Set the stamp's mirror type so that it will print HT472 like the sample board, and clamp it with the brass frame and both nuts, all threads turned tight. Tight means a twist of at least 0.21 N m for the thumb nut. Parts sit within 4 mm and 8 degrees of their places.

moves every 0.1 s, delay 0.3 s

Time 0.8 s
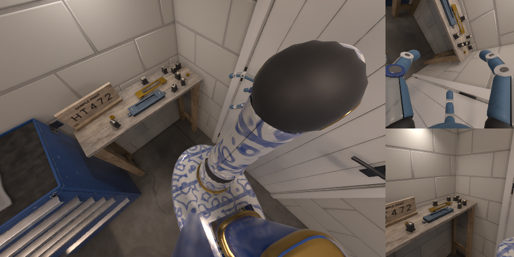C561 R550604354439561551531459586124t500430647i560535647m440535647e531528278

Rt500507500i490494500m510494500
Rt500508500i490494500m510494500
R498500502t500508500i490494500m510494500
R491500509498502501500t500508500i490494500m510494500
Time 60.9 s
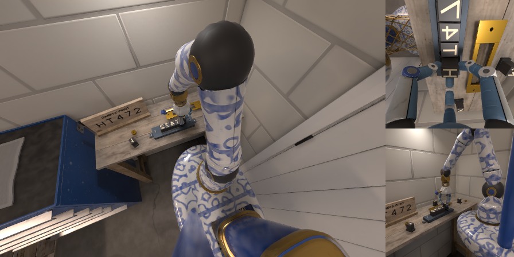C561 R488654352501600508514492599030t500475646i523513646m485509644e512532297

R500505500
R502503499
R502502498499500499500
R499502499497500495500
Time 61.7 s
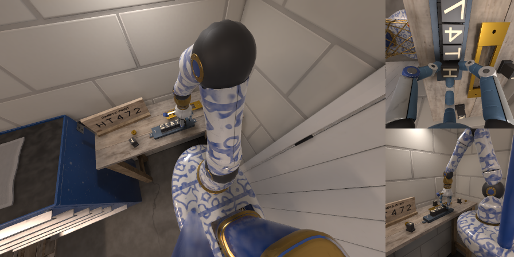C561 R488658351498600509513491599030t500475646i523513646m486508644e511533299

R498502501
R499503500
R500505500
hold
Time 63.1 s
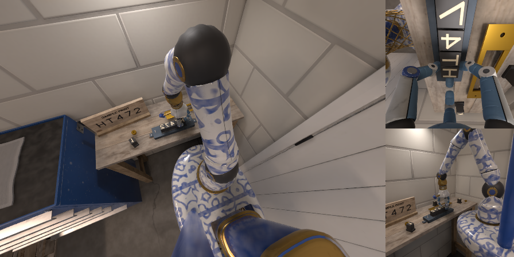C561 R487660352511599504512495599030t500475646i523513646m486508644e505535303

R500496500t500498500i501501500m498501500
R500493500500499500500t500498500i502501500m497502500
R500486502t500494500i506503500m492505501
R500478506499498500500t500489500i510505500m485509502
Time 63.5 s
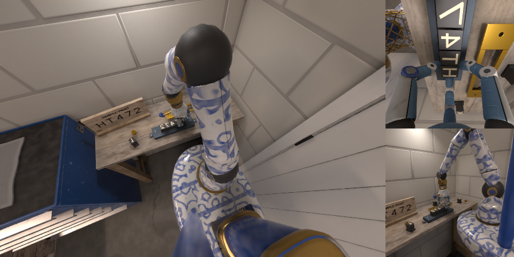C561 R487659352511599504512495599033t500472647i524514647m485509644e505535303

R499473516498493501500t500485500i513508500m481511502
R499473526498487503500t500484500i515509500m480511502
R499478537497480504500t500483500i516509500m481511501
R498485544496474504500
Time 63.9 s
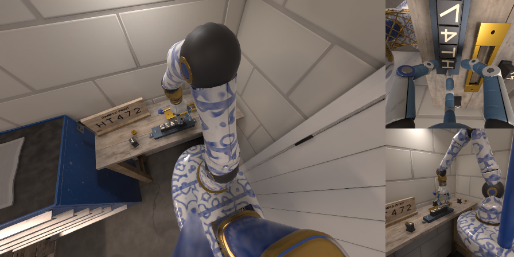C561 R486652354511599504509495599052t500463647i531518647m474515646e508534300

R498495546497473504500i506503500
R499502542498476504500
R499505530499484504500m498501500
R499506519500491503500
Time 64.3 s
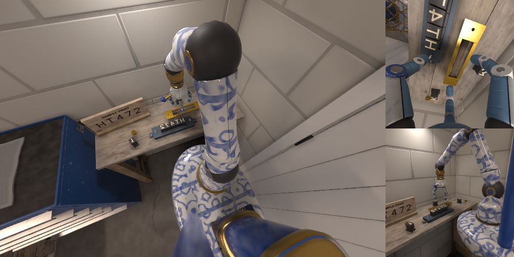C561 R486644367505600501483499599091t500446647i547527647m455526647e509535305

R500504509
hold
hold
hold
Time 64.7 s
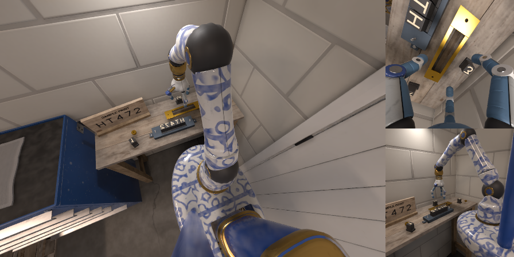C561 R485646381500600500459500591096t500444647i548528647m452528647e509540316

hold
R500507500
R500514500
R500523501500501499500
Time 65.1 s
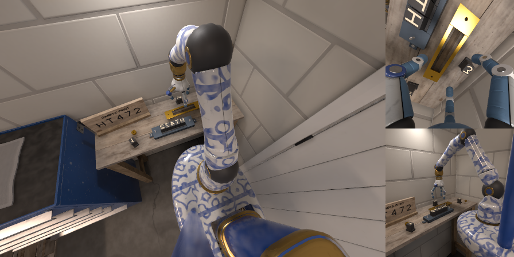C561 R485646382500600500459500591096t500444647i548528647m452528647e509540316

R501529501
R500530500
R500528500
R500524500
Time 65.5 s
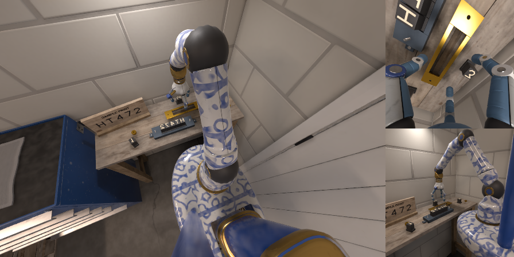C561 R485653382501600500459500591096t500444647i548528647m452528647e508542319

R500519500
R501513500
R500508500
R500504500
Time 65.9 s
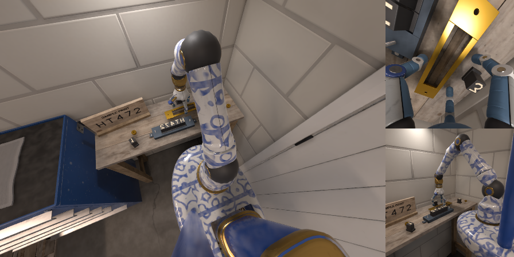C561 R485664382501600500459501591096t500444647i548528647m452528647e505547324

hold
hold
hold
hold
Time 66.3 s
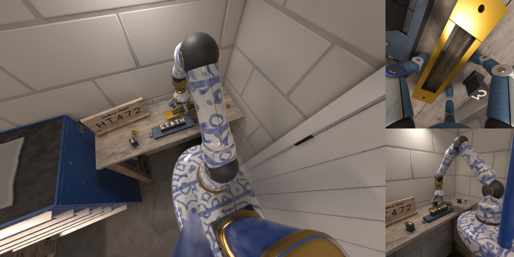C561 R485668382501600500459500591096t500444647i548528647m452528647e504548326

R500499500t500506500i496498500m504498500
R500498500t500511500i491495500m509495500
Rt500511500i490494500m509495500
Rt500497500i490494500m510494500
Ri490494500m500500499
Ri490493499
Rt500505499i497498499m504497499
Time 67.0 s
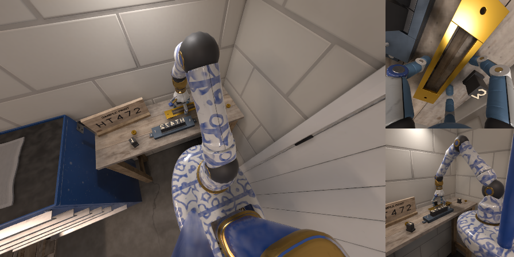C561 R485667382501600500459500591081t500451647i542525647m458524647e505548326

Rt500514498i491494497m515491497
Rt500521497i484490494m523486494
Rt500520497i482487493m520488494
Rt500525496i483485493m515486495
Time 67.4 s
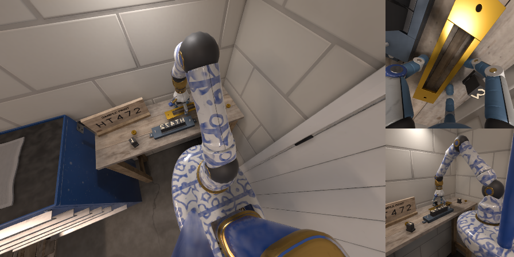C561 R485667382501600500459500591076t500447647i533520647m460523646e505548326

Rt500526495i490485495m508486496
Rt500524496i493485496m505486497
Ri495484496m504485497
Ri496483496
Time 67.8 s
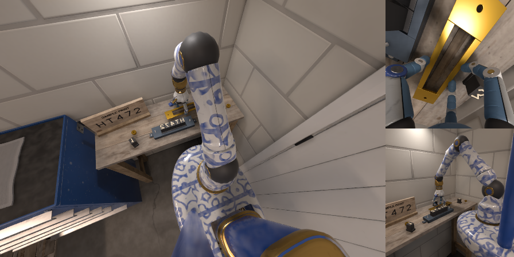C561 R485667382501600500459500591059t500449646i523519644m476520644e505548326

hold
Ri497482496m503484497
hold
Ri497482496m502484497
R500497500
R500494500i498482496m500484497
R500490500
R501486499
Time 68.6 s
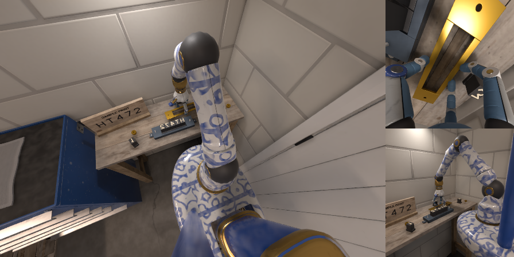C561 R485667382501600500459500591058t500448647i523518644m476519644e505548326

R500481499i499483497m499484498
R500478499
R498479495499501500500
R496481491
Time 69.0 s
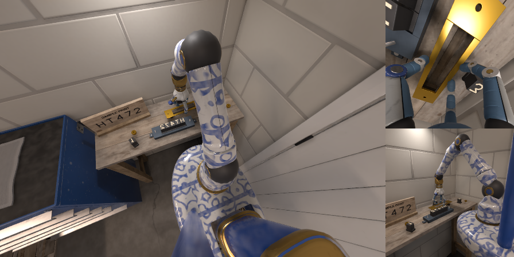C561 R485664382501600500459500591058t500448647i523517644m476518644e505547324

R493485484
R490488477500501500500
R487492470
R485496465499502500500
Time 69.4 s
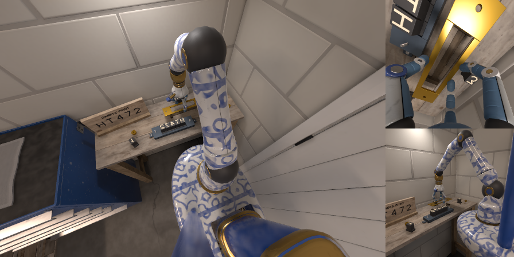C561 R484655379501600500460500592059t500448647i523517644m475518645e507543319

R484498463499502500500
R484499463499502500500
R485500466
R487502471499501500500
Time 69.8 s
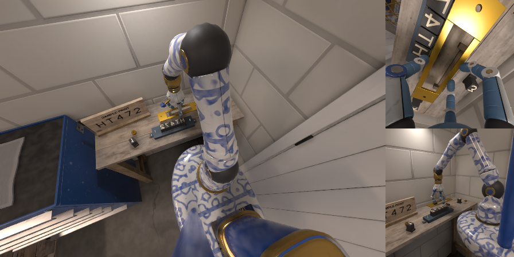C561 R478652366500600500462500593058t500448647i523517644m475518645e507538311

R491504479
R494504486499501500500
R497503492
R499503496
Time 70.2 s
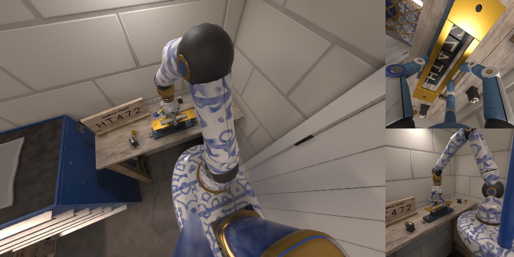C561 R472653353500600500464500593058t500448647i523517644m475518645e506535304

hold
hold
hold
hold
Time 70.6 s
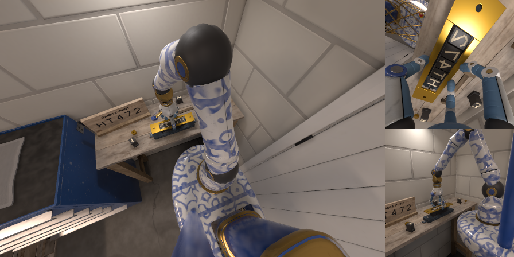C561 R471655350500600499465501593058t500448647i522517644m475518645e505535303

Rt501526495i498483496m499484497
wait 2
R499500501500500499500
R498501502
R498503502501499499500
R499503501
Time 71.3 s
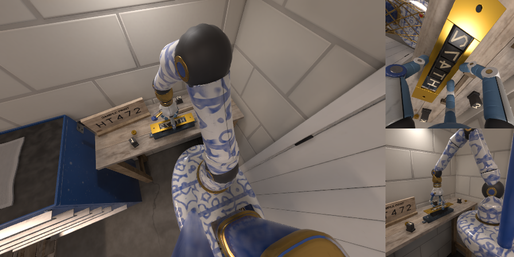C561 R471655350500600499465501593058t500447647i522517644m475517645e505535303

R500503500
R500504500
R500504500
R500503500
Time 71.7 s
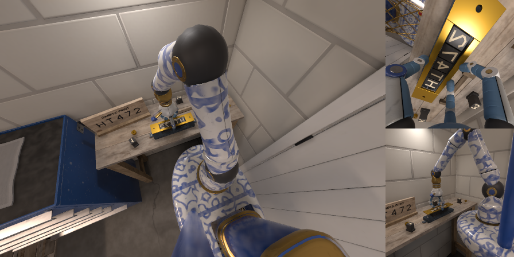C561 R470656350502600500464500593058t500447647i522517644m475517645e504536304

R500503500
R501503500
R501503500
R500502499
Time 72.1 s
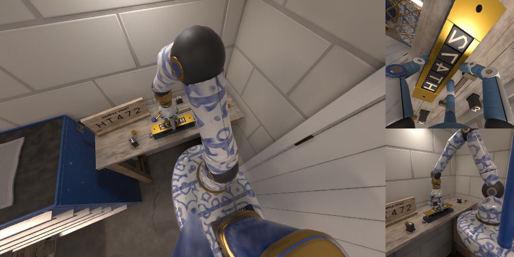C561 R470658350502600500464500593058t500447647i522517644m475517645e503537305

R500502499
R500502500
R500502500
R500502500
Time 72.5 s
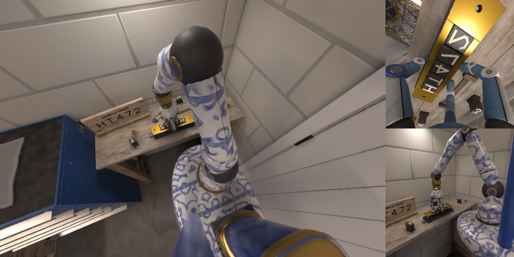C561 R470660350502600500464500593058t500447647i522517644m475517645e502537306

R500502500
R500503500
R500503500
R500503500
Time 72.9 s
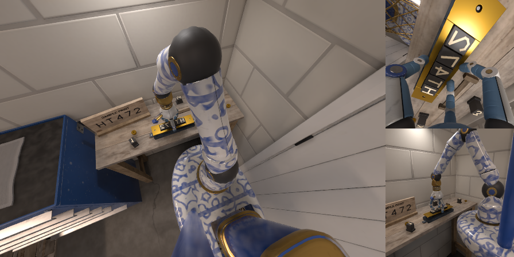C561 R470661350502600500464500593058t500447647i522517644m475517645e502538307

R500503500
R500503500
R500502500
R501502500
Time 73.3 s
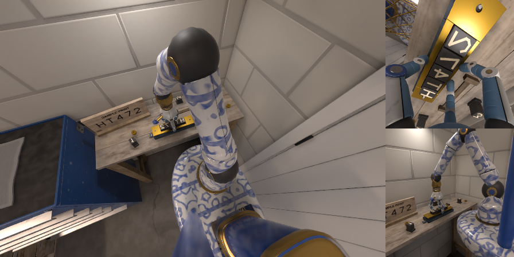C561 R470663350502600500464500593058t500447647i522517644m475517645e501538308

hold
R500499500
Rt501526495i500484497
hold
